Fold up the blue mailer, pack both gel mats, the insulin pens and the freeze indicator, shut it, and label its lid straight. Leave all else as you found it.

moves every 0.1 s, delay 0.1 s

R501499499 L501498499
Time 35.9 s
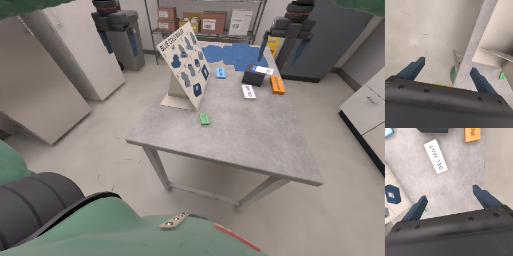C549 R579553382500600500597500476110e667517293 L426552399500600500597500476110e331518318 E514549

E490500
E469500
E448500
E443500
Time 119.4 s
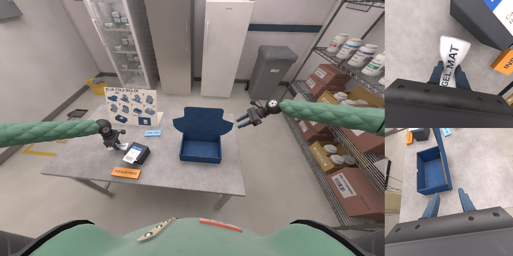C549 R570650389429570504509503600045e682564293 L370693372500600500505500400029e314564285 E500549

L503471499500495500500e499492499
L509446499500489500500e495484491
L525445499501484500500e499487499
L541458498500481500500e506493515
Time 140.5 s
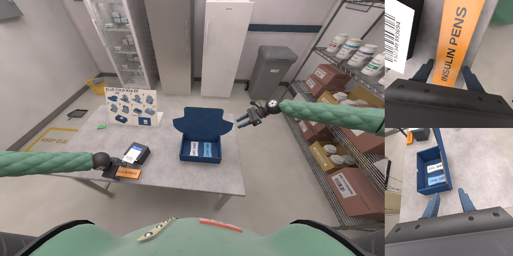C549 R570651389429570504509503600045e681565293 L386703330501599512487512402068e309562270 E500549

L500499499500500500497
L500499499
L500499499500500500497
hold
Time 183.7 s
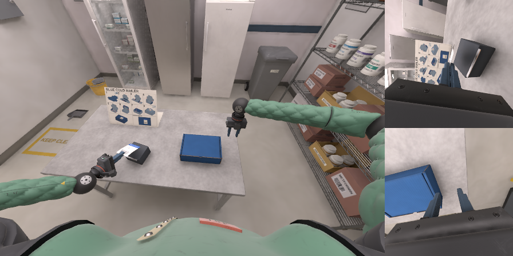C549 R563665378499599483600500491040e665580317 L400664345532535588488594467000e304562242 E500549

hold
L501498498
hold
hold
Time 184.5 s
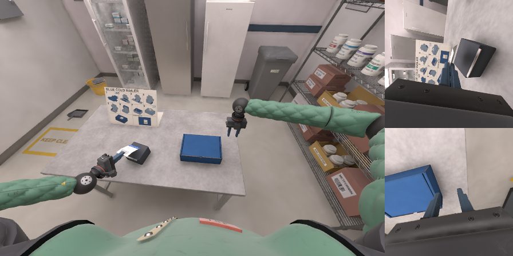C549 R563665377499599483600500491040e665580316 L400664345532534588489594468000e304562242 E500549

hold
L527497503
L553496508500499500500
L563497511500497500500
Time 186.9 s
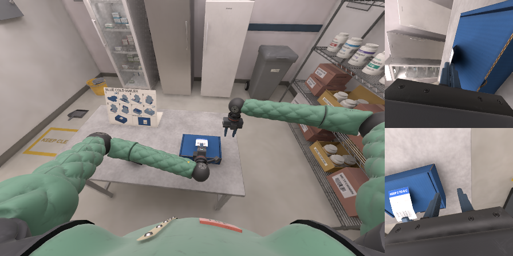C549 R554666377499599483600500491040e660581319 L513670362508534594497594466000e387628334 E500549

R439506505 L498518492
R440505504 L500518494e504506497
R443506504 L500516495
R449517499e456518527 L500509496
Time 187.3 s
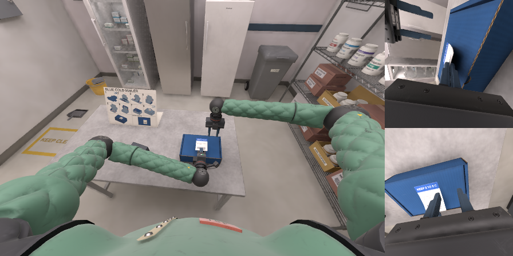C549 R529669380499599483600500491040e644587334 L513679359508534594497594466000e389631330 E500549

R460527494e464520518
R477526495e478518508
R493518498e489513502
R500511499e495508500 L500499499
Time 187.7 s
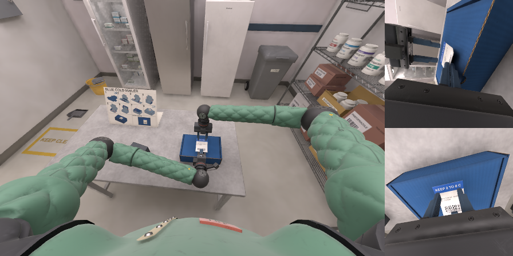C549 R515679378499599483600500491040e630594341 L514681359508534594497594466000e389633330 E500549

R501508498
R500504499
R500503499
hold
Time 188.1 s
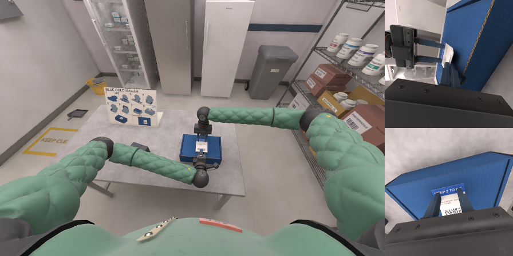C549 R515682379499599483600500491040e629596341 L513681359508534594497594466000e389633330 E500549

hold
L499497499
L499496499500500500514
hold
hold
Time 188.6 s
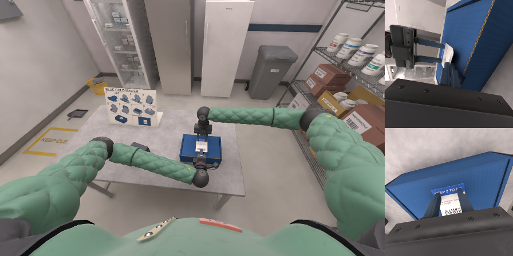C549 R515682379499599483600500491040e629596342 L513681359508535593497594466000e389633330 E500549

hold
L499499495
L498495485
R499502498 L497490470e500504497
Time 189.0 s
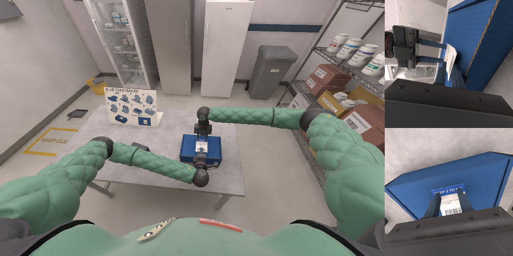C549 R515682379499599483600500491040e629596342 L513679360508534594497594466013e389632330 E500549

R499497491 L500481457e505507497
R498492482 L504476447500500500536e512512495
R497493473 L508481445e513526483
R497498470 L510489449e510540467
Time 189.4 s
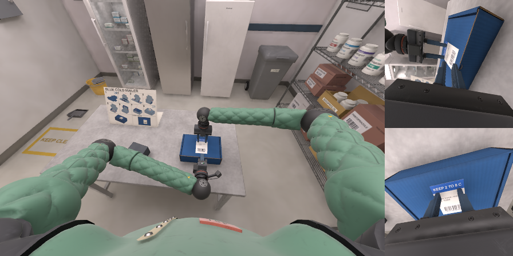C549 R515681375499599483600500491040e630596340 L514672342509535593497594465014e392636328 E500549

R498504479 L506495468e504530472
R498505493 L501498489e500509489
R498505500499500500500 Le498499499
R499504500 L499501501
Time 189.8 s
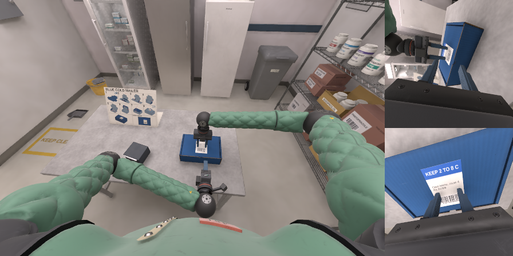C549 R514682368499599484600500491040e631598340 L517669329508534593497594466050e394648319 E500549

R499496498
R499491494
R498493482
R497499472
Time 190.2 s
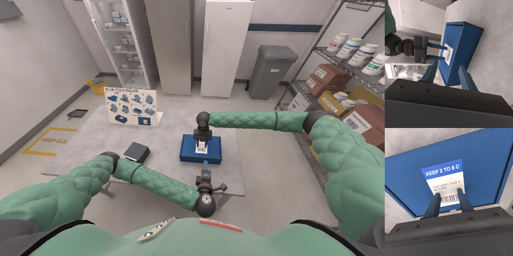C549 R514681366498598483600500491040e632597339 L517670329508535593497594466050e395648318 E500549

R497504479
R498505492e497502501
R499505499
hold
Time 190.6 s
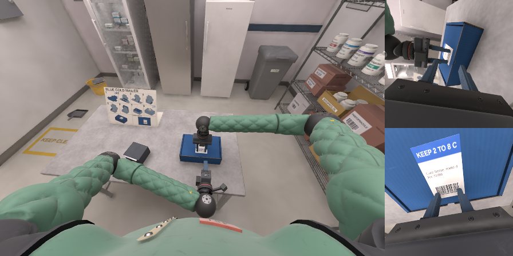C549 R513682359498598483600500491040e632599338 L517670329508534594497594466050e394648319 E500549

R499493500
R502482499500500500540
R516466498
R532454496
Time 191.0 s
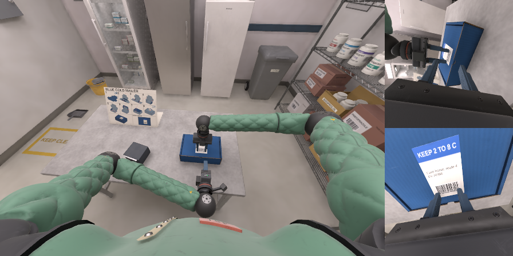C549 R514680359498598482600500491040e633597338 L517670329508535593497594466050e395648318 E500549

R539450494e536469483
R536455494e532471483
R521472497
R505490499
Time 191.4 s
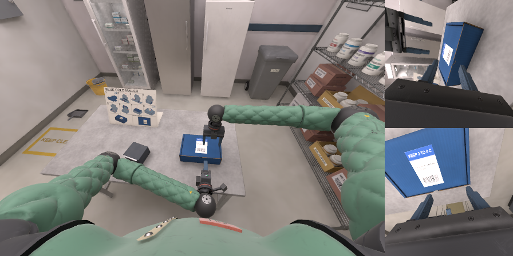C549 R529660357498599483600500491080e648585331 L517670329508534594497594466050e394648319 E500549

hold
hold
hold
hold
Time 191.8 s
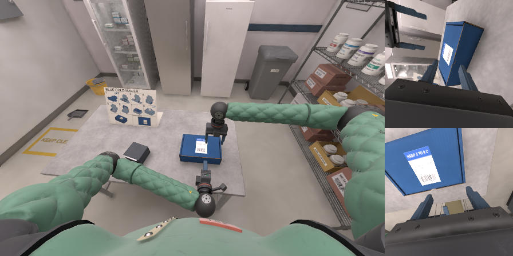C549 R530658357498598482600500491080e650584330 L516670329508535593497594466050e394648318 E500549

R499498497 L500499497
hold
hold
L498499499
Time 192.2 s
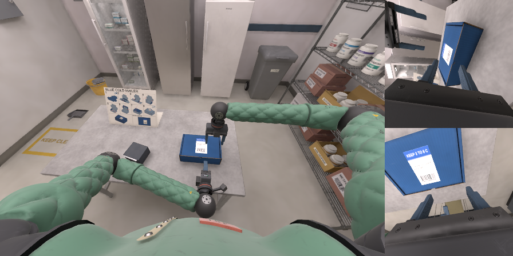C549 R530657357498598483600500491080e649584330 L517670328508534593497594466050e394648319 E500549

hold
hold
hold
hold
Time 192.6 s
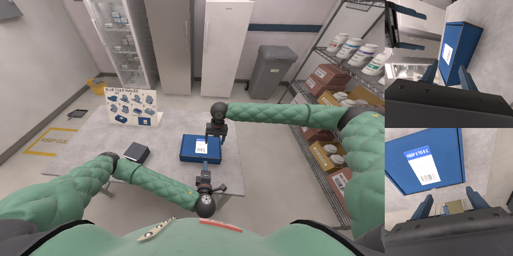C549 R530657357498598482600500491080e650584330 L516670328508535593497594466050e394648318 E500549

hold
hold
hold
hold
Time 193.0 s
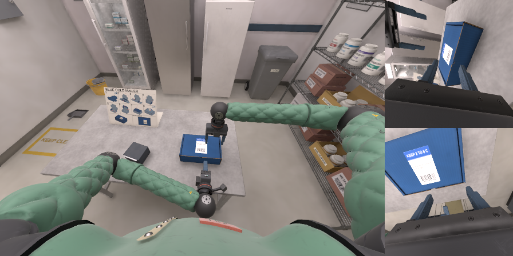C549 R530657357498598482600500491080e650584330 L516670328508534593497594466050e394648318 E500549

hold
hold
hold
hold
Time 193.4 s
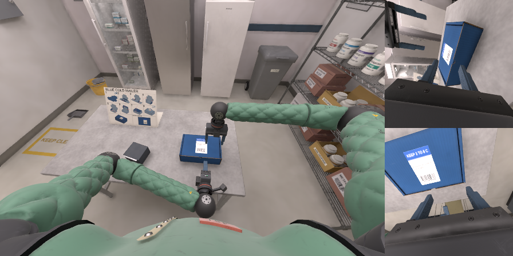C549 R530657357498598482600500491080e650584330 L516670328508535593497594466050e394648318 E500549

done
